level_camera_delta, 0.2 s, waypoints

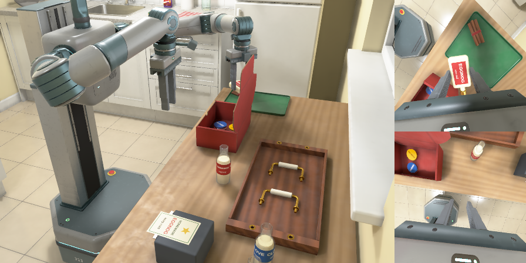R -99 483 1012, 0 100 1, -34 1 -94, 40. L 180 596 1419, 1 100 0, 90 -1 44, 57. Base. Camera 714, -1 50 86, 100 1 0

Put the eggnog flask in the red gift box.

R500500500500500500500 L458491465499474501492 B500500500
